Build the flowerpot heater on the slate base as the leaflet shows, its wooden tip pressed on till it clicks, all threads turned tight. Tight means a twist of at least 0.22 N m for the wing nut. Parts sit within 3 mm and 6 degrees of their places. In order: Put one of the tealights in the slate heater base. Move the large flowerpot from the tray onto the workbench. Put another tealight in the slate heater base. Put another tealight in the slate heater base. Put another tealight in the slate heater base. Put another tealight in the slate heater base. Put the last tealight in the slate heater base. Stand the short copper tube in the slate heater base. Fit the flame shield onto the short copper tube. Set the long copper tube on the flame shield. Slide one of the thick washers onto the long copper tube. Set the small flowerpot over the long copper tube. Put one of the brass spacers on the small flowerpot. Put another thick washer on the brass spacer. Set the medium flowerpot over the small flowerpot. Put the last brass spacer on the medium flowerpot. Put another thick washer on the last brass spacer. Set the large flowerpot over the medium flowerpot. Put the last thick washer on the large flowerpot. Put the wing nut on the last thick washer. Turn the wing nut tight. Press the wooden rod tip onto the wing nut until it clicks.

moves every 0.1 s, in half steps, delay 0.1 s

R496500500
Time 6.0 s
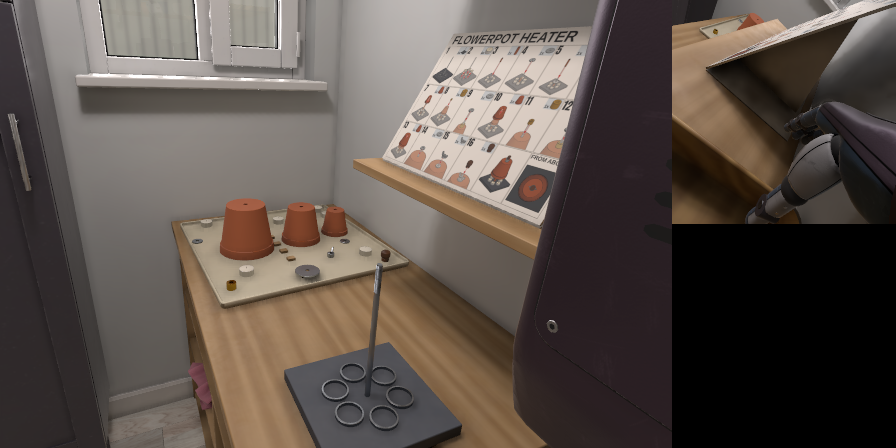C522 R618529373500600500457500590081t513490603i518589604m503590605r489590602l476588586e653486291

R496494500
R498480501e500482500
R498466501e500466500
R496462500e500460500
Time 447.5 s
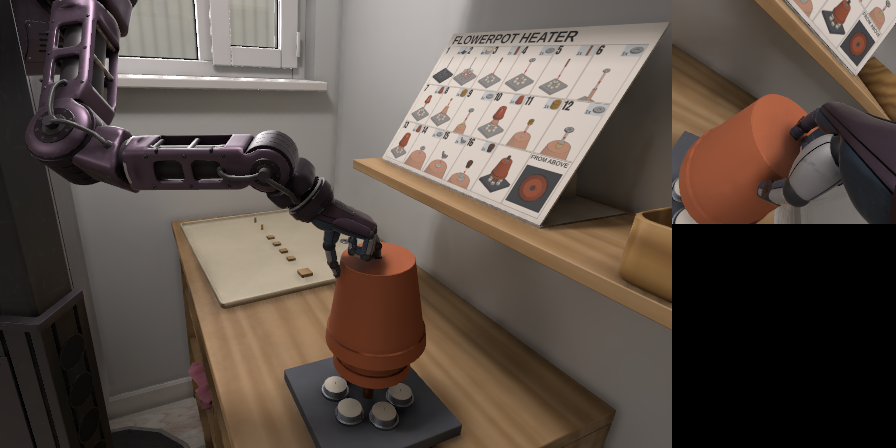C522 R511571385514599502598486516027t514512605i513566605m505538552r492535547l482535542e416530386

Rt500499500i500500501
R497494502t500498500i500502500
hold
R497494502
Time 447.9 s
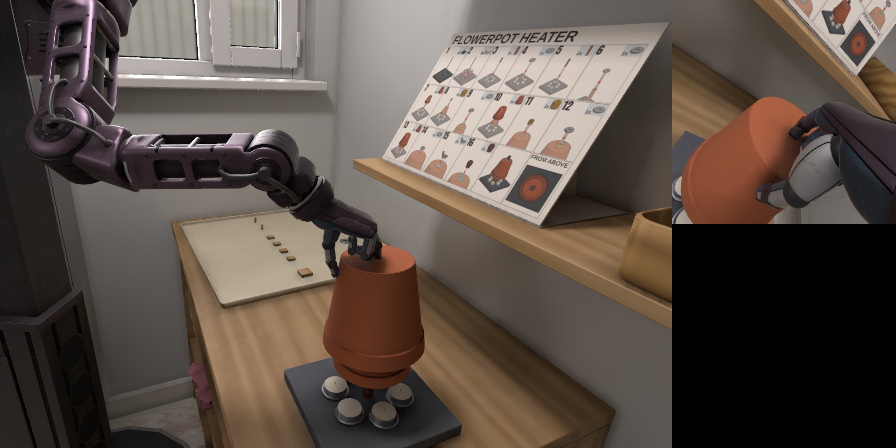C522 R511571385514599502598486516031t513509605i513568605m505538552r492535547l482535542e416530386

R497490502
R497486502t499502500i499499500m500499510r500498508l501498507
R497486502t499503500i500497500m500499509
R497488502m500499506r500499505l500499505e502502503
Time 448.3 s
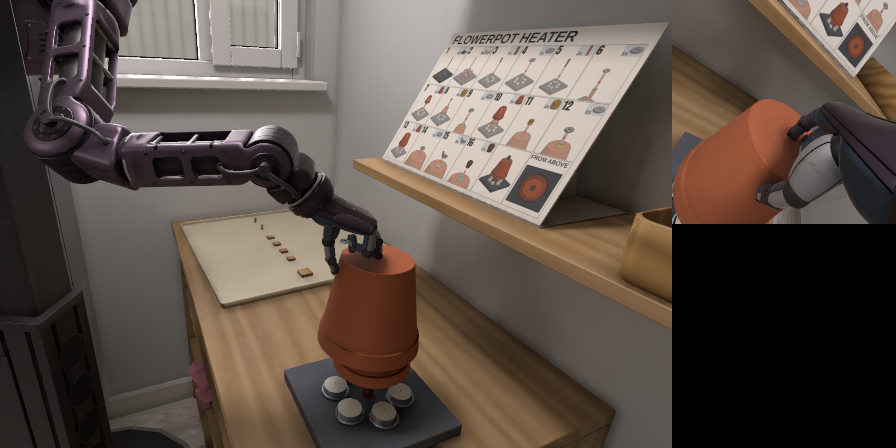C522 R511570385514599502598486516032t513509605i513570605m506537558r492534551l482533546e416530386

R497486502l500500501
R497486502t501503500m500500499
R497484502i499497500l500500499
R497480502
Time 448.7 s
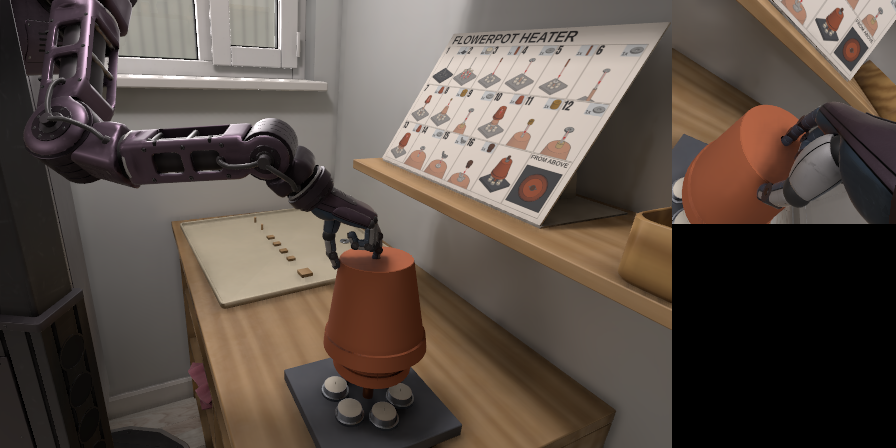C522 R510567385514599502598486516029t513511605i513569605m506536560r492533554l482533549e416530386

R497476502
R498476504t499500500i500501500m500500502r500500502l500500501
R499478503i500501500
R499484503
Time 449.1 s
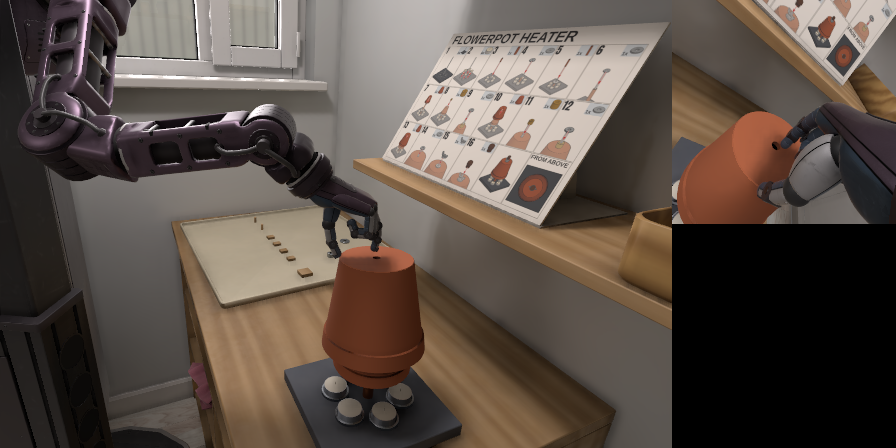C522 R510563385514599502598486516027t513512605i512567605m505536561r492533555l482533549e415528385

Rl500500501
hold
hold
Rt500499500
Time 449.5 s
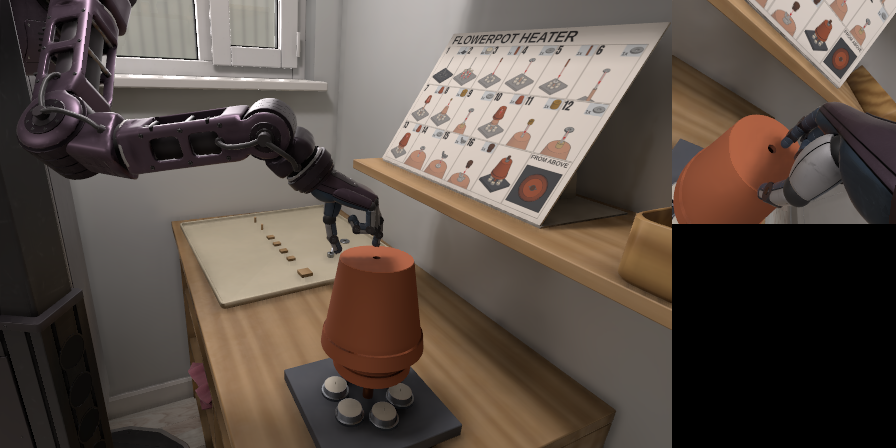C522 R510561385514599502598486516028t512512605i512568605m505537562r492533556l482533550e416528384

Rt500493500i500508499m499501505r500500501
Rt500481499i502523496m498512523r499501512l501499507
Rt500467492i504532490m498543534r497524537l499508527
Rt499468487i505530487m499561524r496556538l495539537
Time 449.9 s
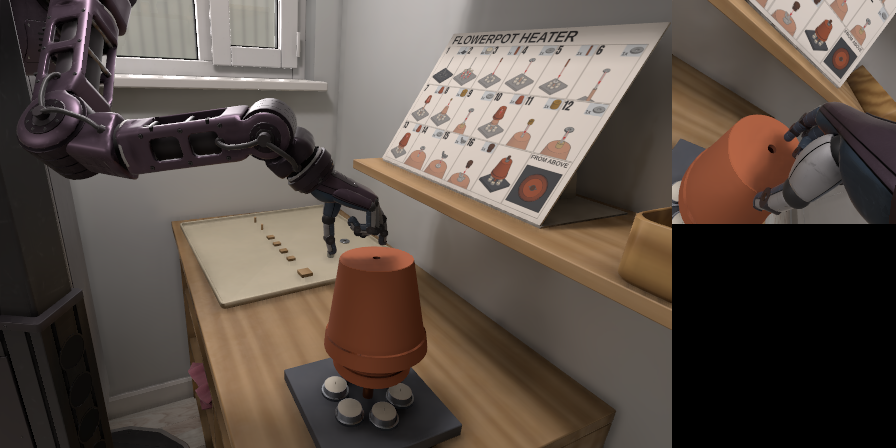C522 R510561385514599502598486516052t512499605i513583603m504542578r491533564l482532555e416528384

Rt500477486m500557505r498570518l492569514
Rt500489491r501549498l493562491
Rt501495496i501505497m500512496r501525490
Rt501498498m500507497r501511494l500510491
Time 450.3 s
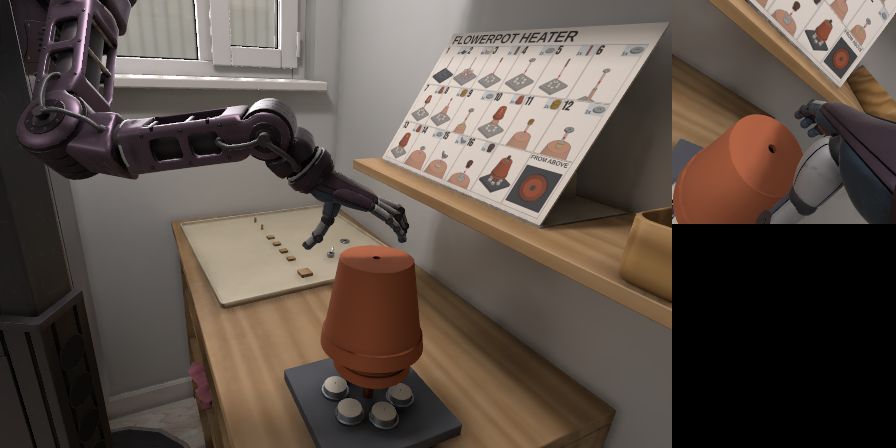C522 R510561385514599502598486516081t512470591i518607592m503605593r489603593l474599576e416528384

R498498504497500499500l500503496
R500498504493500499500r500503498l500502498
R501498506484500500500t500500499
R503498510474498499500
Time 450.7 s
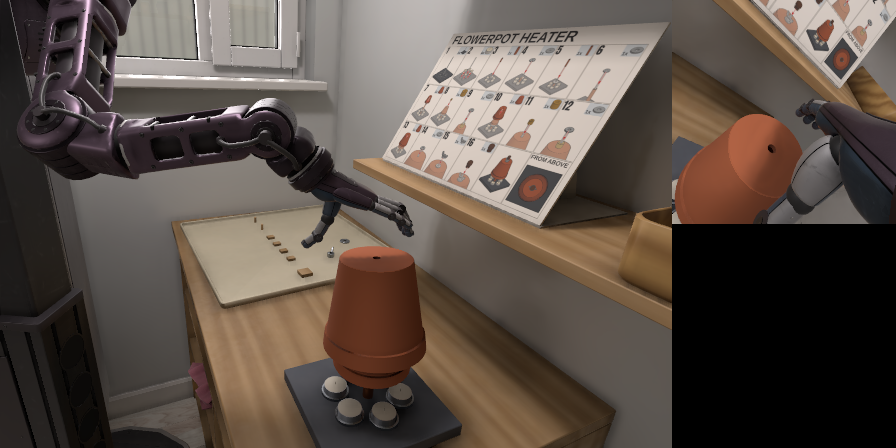C522 R511561385514599498598486516081t513469589i518610590m503610591r490611588l474606569e416528384

R505498513466498496500
R508498514463498496500
R507496512461498497500
R507498512460498498500
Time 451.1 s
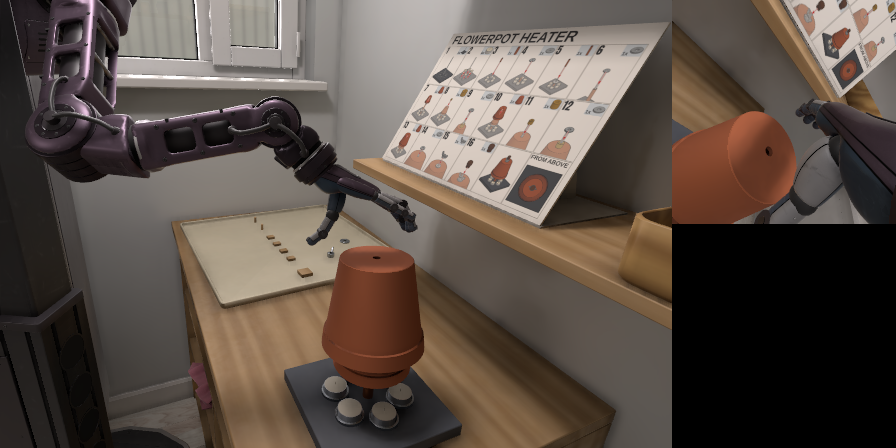C522 R512561386516595475597489521081t513469589i518610590m503611591r489611587l474606569e417529386

R505500513460498498500
R505500513461498497500
R505500513461500497500
R506500510460500498500
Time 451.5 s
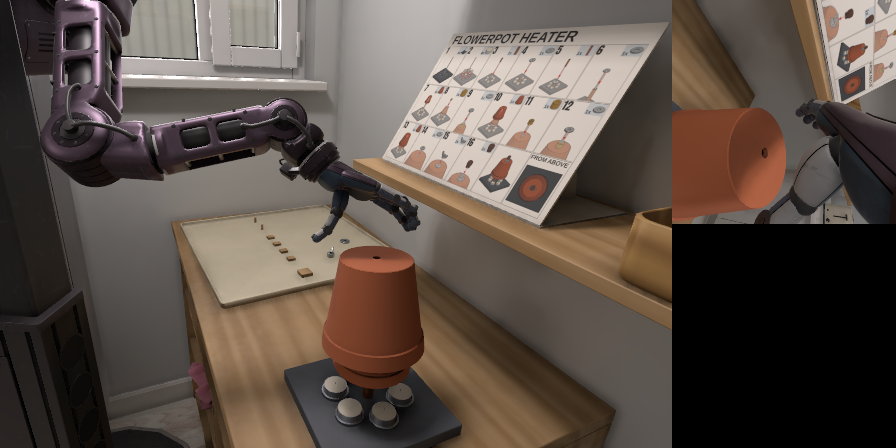C522 R514561387518584449597494524081t513469589i518610590m503611591r489611587l474606569e418532389

R503504510462498498500
R504506507468498500500
R504512507477500499500
R502526503487500498500
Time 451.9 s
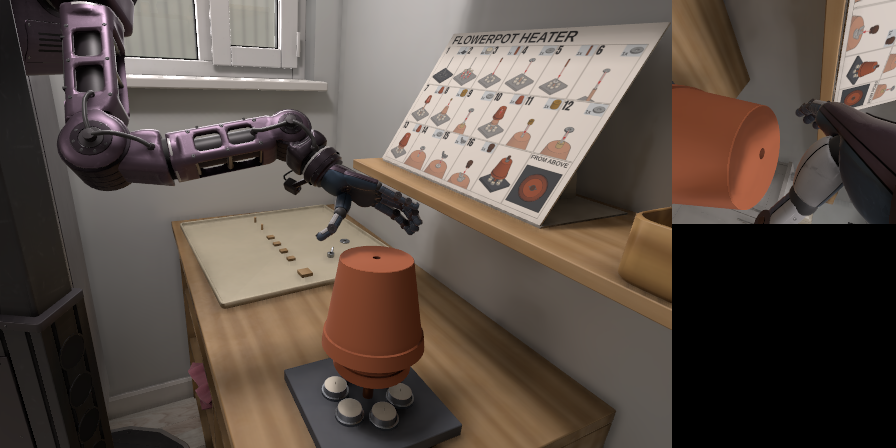C522 R515562388519569430597499526081t513469589i518610590m503611591r489611587l474606569e420534393

R502538499
R501540497
R499534498
R498522501
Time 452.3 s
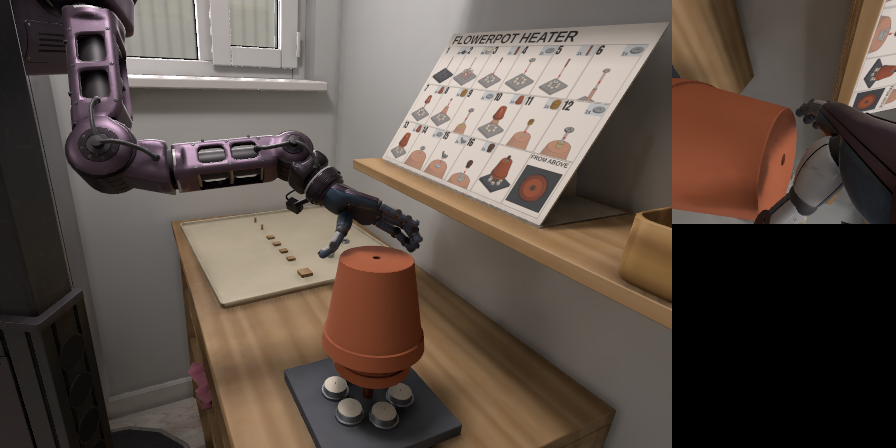C522 R516569387520566428597499526081t513469589i518610590m503611591r489611587l474606569e420536396

hold
hold
Rt500500501i500498501m500499501r500499501l501499502
Rt500507507i500487510m500488509r500488510l503490511
Rt500512509m500488509
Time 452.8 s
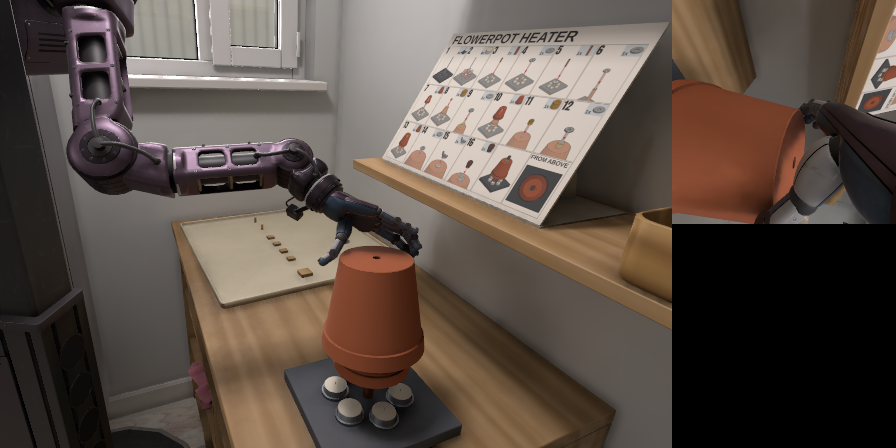C522 R516571387520566428597499526081t513469589i518609590m503610591r489611588l474605570e420537397

Ri500489508m500488509r500487509l501490510
Rt500504504i499495502m500500499r500494504l500495504
Rt499509504i498488504m500497499
Rt501525509i498480506m500492500
